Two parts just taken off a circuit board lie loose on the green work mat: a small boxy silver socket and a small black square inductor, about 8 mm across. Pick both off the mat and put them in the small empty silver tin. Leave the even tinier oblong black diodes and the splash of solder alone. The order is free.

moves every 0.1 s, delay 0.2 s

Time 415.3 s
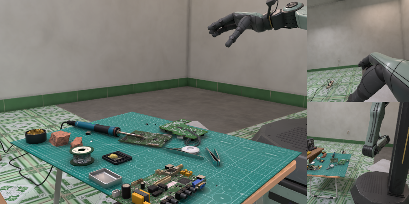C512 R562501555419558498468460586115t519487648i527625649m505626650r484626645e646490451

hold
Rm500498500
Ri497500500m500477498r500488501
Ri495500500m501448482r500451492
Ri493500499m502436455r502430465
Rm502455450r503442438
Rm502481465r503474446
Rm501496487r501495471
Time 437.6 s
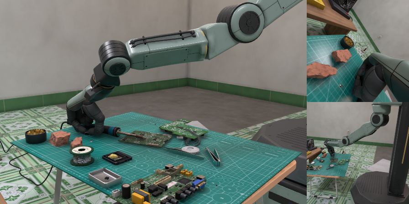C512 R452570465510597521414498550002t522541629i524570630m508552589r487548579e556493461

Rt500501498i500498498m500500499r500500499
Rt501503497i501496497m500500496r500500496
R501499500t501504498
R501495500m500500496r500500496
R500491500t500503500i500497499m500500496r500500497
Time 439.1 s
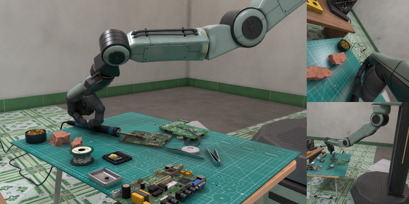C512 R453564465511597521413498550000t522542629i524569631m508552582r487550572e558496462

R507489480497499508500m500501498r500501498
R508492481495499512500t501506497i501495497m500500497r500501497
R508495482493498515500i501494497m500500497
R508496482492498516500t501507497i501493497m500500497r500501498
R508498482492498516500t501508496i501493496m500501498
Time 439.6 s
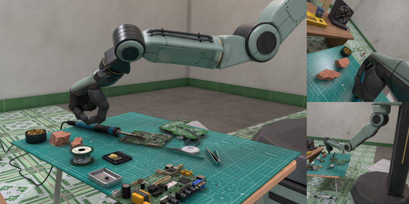C512 R455559456499599517413491549000t522542629i525568631m508553579r487551570e566505460

R508499481491498517500i501492496r500501499
R508500481491498517500
R508500481491498517500r500500499
R508500480491498517500m500500499
R508501479491498517500
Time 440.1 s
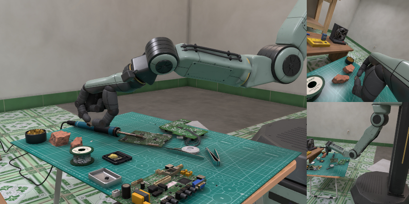C512 R458557444466594499418470549000t522542629i524568631m508554576r487552568e584519463

R509502475491498516500
R510502470491498514500
R510502467495498505500
R509501465500498493500t500507497i501494497
R507501466503499485500
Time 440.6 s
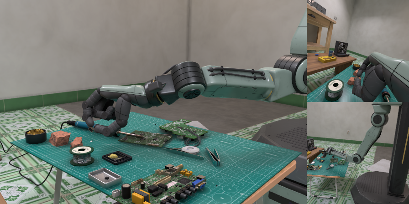C512 R463557430442580484426458552000t522542629i524568631m508554575r487552567e597526464

R506501470505499483500t501507497i501493496
R506501473506499482500t502508496
R506502472507500482500i502492495
R505504472507500482500
R506506471507499482500
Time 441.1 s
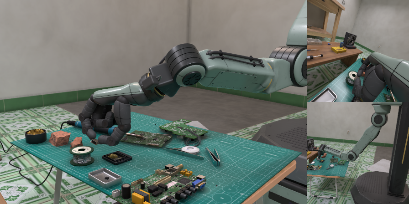C512 R467559413466594490416475549000t522542629i524568631m508554575r487552567e589520454

R506508473506499484500i501492496
R506511474505500488500
R505513478504500492500
R504513484
R503510491500500499500
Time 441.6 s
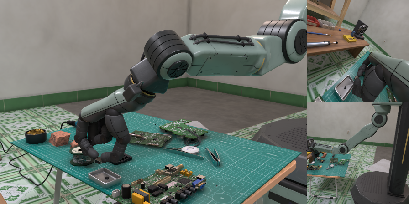C512 R472563400492600501412492546001t523542629i525568631m508554575r487552567e576504439

R501507496t500507497i501494497
Rt500505498i501496498
R500501500m500500501r500500501
Rm500499502
Rr500499502
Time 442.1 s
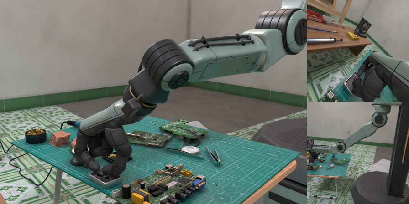C512 R473568395495600503412494546001t522542629i524568631m508554575r487552567e573498434

Rm500500502
Rt500502499i500498499m500500501
Rt500499500i500499500m500500499r500501499
Ri500501500
Rt500499500
Rt500499500i500503500
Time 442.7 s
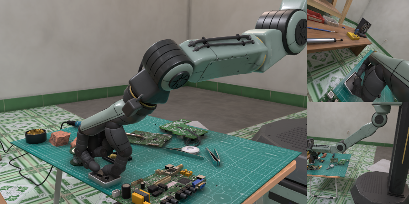C512 R473568395495600502412495546000t522541629i525568631m508553578r487551569e573498434

Rt500497500i499505500m500499506r500498505
Rt500498500m500500507r500499506
Rm500500507r500498506
Rm500500504r500499504
hold
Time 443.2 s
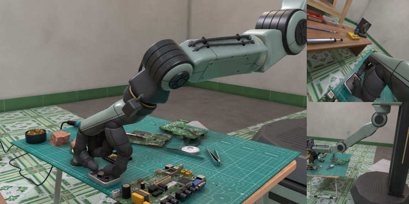C512 R473568395495600502412495546005t522539629i524573631m508553582r487550572e573498434

R500497500
R500493500
R501488501499500502500t501498500i500503500m500500502r500499501
R503484502497500505500m500500503r500499502
R506481503495500507500r500499503
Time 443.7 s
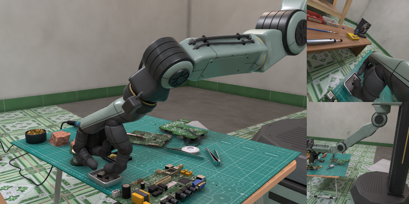C512 R473567395495600502412494546005t522538629i524574631m508552585r487549576e573499435

R507479504495499509500t500498500m499500502r500500502
R510478505495499509500t499497500i499503500
R513476507494500509500m500500501
R515476508493500510500
R517476509493500512500t500497500i500503500
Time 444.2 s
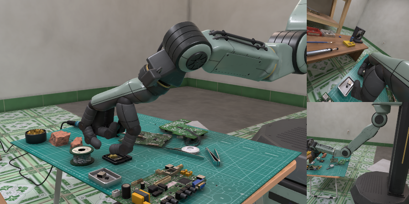C512 R476556397482598494412487546010t523535629i524577631m508552589r487548579e584511442

R516480509492500513500
R513487507492500512500t500494501i499505500
R508493504494500509500t500492500i499507500
Rt500491501i499508500
Rt500494499
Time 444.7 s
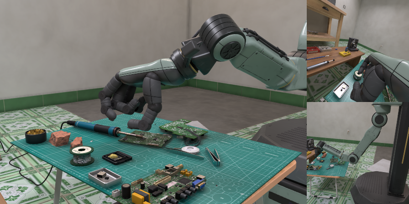C512 R483544401461590480416475549017t522531629i523582631m508552589r487548579e598524452

R500500500500500501500t500498499
hold
hold
hold
hold
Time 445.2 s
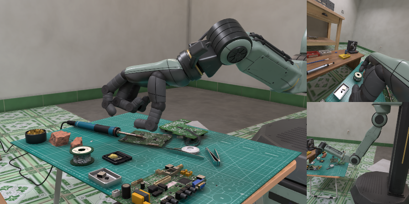C512 R484543401458588478418473550029t522523629i522590631m508552589r487548579e600525453

hold
hold
hold
hold
hold
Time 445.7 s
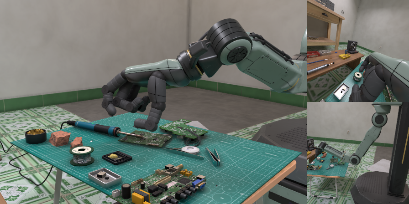C512 R484543401457588478418473550029t522523629i522590631m508552589r487548579e600525453

hold
hold
hold
hold
hold
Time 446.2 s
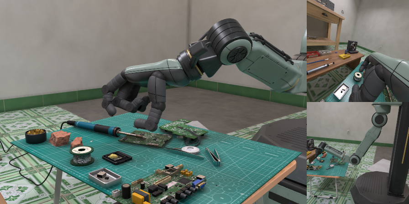C512 R484543401457588478418473550029t522523629i522590631m508552589r487548579e600525453

done
